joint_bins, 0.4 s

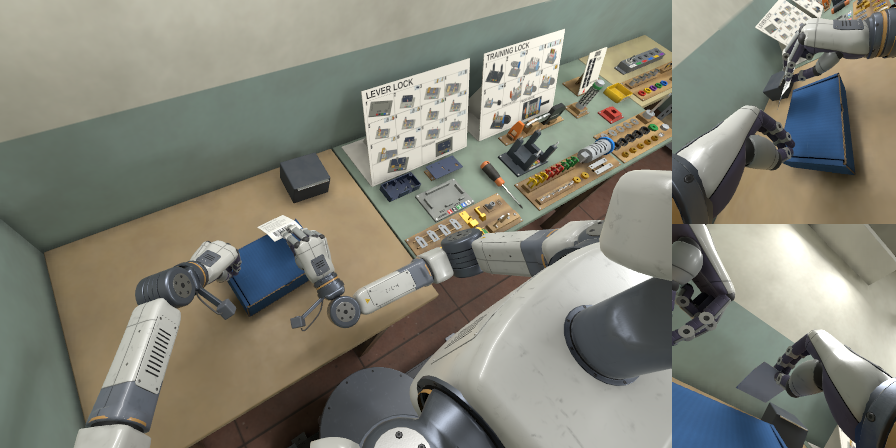R joints 30 8 -85 85 -77 -85 101, 532 58 166, 94 -5 -35, 35 -2 94, 0, tips 15 39 123, 23 51 125, 7 51 125, -10 43 56, -22 42 51. L joints 56 60 -77 97 103 -36 -44, 537 209 137, 8 -15 -98, -46 87 -17, 0, tips 15 -41 124, 23 -51 125, 7 -50 125, -10 -41 61, -21 -40 55. Torso joints 794. Base. Camera 170 309 934, 35 -40 -84, -61 -78 12

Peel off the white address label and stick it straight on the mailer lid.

124 113 123 118 124 125 126 0 128 128 128 128 128 128 128 128 128 128 128 128 128 128 128 128 128 128 128 128 128 129 0 128 128 128 128 128 128 128 128 128 128 128 128 128 128 128 128 128 128 128
